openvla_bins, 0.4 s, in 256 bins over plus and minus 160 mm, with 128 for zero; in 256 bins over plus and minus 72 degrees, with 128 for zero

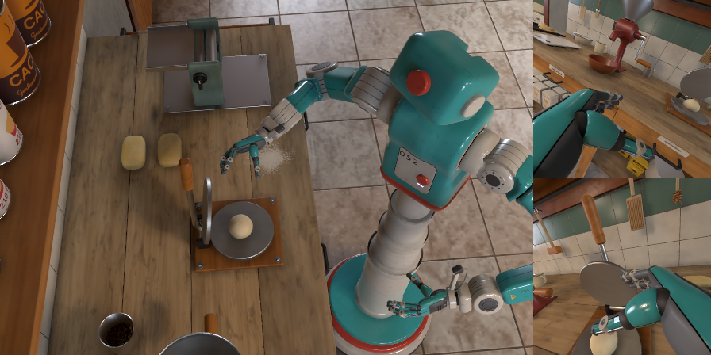R -55 -12 1266, -12 97 -20, -99 -14 -8, 62, tips 9 -5 82, 13 65 83, 2 68 83, -8 68 81, -18 67 69. L 275 231 1210, -77 -35 54, 60 -69 41, 63, tips 10 8 81, 14 -69 82, 3 -70 83, -8 -70 80, -19 -69 68. Camera 1221, -2 -54 -84

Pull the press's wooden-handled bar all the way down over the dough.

93 105 95 102 127 122 249 128 128 128 128 128 128 128 128 128 128 128 128 128 128 128 128 128 128 128 128 128 255 128 128 128 128 128 128 128 128 128 128 128 128 128 128 128
